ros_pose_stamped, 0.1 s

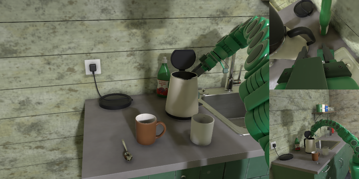R 738 -321 153, 43 55 -71, 77 -64 -3, 53. Camera 0 446 466, 81 -46 -35, -50 -87 -2
pose: {position: {x: 0.7383, y: -0.3211, z: 0.1531}, orientation: {x: -0.840, y: -0.388, z: -0.336, w: 0.174}}
gripper: {position: 0.0530}

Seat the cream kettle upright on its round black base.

pose: {position: {x: 0.7420, y: -0.3140, z: 0.1508}, orientation: {x: -0.836, y: -0.396, z: -0.339, w: 0.168}}
